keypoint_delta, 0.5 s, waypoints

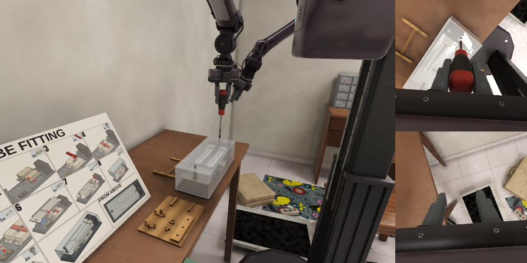R 201 251 1179, -34 91 25, 58 0 81, 46. L 100 191 868, 0 100 0, 99 0 16, 29. Base. Camera 454, 1 35 94, 100 -2 0

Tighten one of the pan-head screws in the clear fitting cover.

R500500500 L499501500467499529534499471 B500500500
